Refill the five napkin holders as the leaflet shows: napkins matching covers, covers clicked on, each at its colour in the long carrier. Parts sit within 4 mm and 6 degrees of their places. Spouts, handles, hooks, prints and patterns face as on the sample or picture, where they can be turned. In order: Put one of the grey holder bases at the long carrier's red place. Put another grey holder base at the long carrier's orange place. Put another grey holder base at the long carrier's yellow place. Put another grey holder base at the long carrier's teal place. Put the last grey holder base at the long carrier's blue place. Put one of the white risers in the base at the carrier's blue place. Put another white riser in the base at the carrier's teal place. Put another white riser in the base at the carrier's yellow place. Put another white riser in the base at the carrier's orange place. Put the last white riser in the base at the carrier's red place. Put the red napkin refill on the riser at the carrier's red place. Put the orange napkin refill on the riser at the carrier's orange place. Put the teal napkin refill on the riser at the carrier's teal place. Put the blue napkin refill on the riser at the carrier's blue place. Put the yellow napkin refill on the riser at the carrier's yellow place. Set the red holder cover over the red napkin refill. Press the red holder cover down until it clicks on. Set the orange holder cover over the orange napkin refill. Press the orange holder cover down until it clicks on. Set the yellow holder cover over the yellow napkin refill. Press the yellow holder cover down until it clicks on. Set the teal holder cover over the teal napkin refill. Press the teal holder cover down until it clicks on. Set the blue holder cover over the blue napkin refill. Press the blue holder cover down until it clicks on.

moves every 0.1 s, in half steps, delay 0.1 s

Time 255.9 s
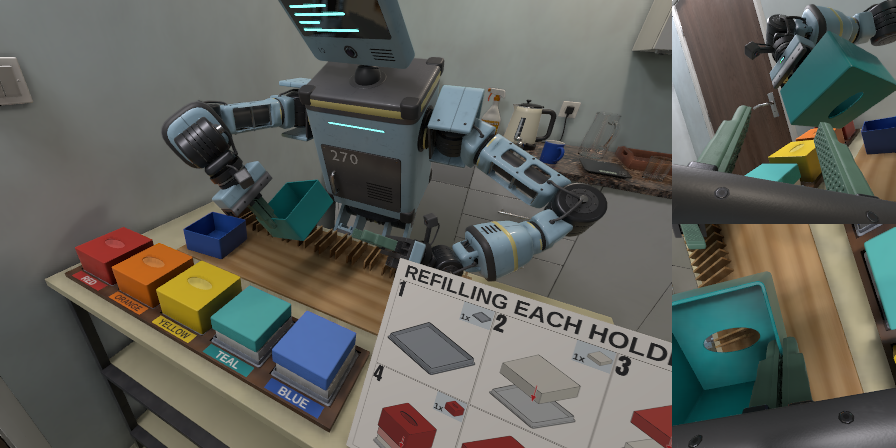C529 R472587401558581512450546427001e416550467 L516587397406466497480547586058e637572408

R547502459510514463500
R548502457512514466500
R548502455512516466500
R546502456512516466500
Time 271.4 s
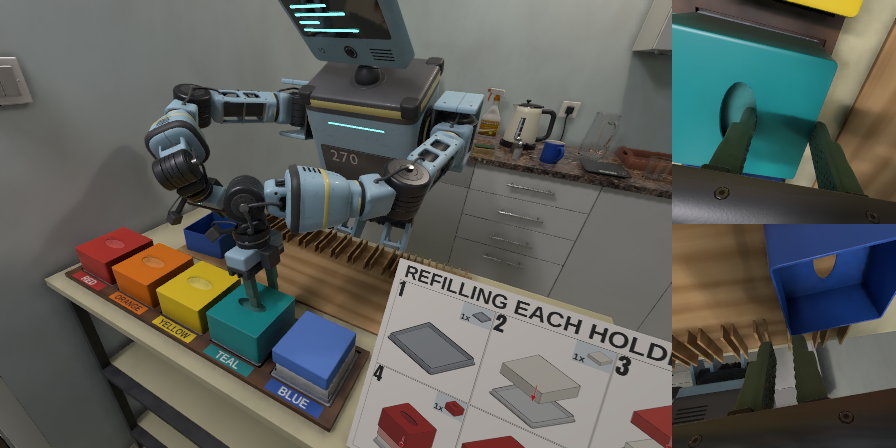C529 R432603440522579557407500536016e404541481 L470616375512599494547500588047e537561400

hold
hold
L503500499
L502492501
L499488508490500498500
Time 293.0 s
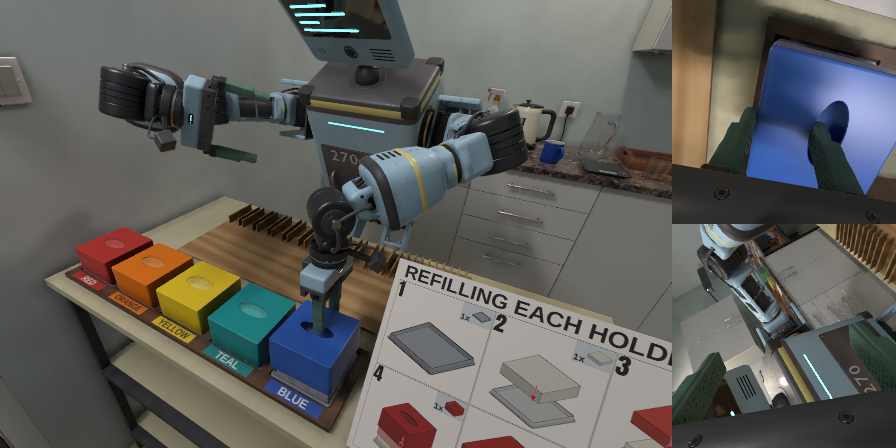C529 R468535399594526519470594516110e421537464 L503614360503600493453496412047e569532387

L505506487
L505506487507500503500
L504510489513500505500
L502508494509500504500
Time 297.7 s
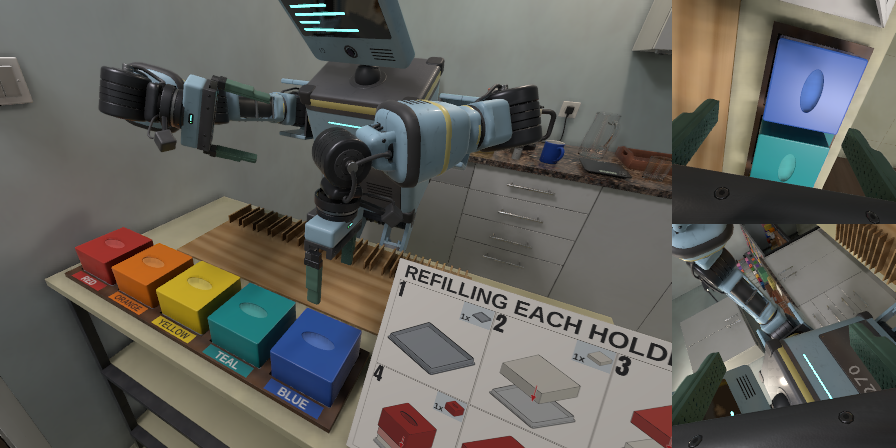C529 R468535399594526519470594516110e421537464 L504589358500600500454500411110e573523389

hold
hold
hold
hold
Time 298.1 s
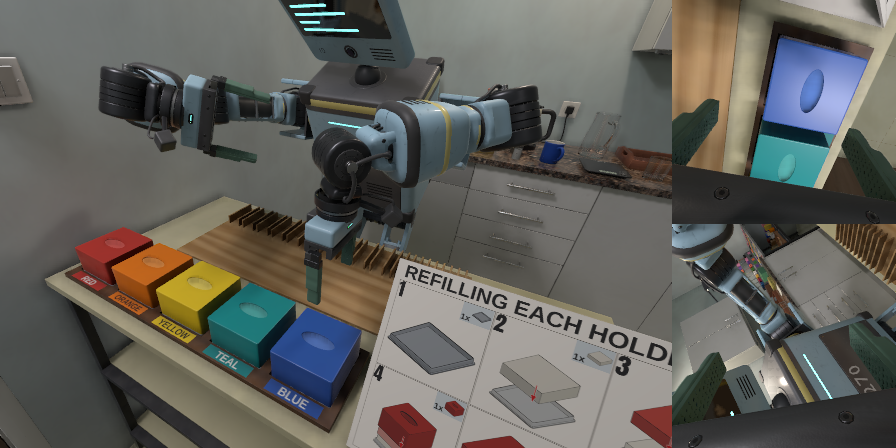C529 R468535399594526519470594516110e421537464 L504589358500600500453500411110e573523389

done
